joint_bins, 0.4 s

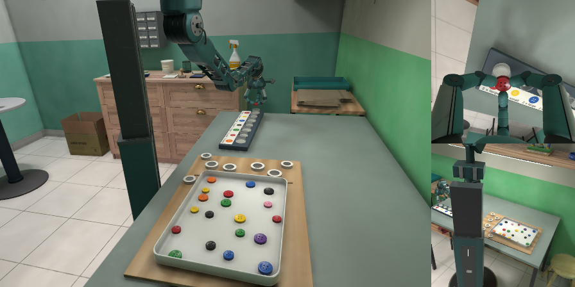R joints -45 43 62 8 -67 168, 487 428 79, 0 0 -100, -55 -83 0, 25, tips 0 -21 137, 18 10 137, -18 11 137. Torso joints 749. Base. Camera -19 -975 509, 17 90 -41, 98 -21 -4

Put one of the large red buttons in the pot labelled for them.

127 128 114 128 142 127 18 128 128 128 128 128 128 128 128 128 128 128 128 128
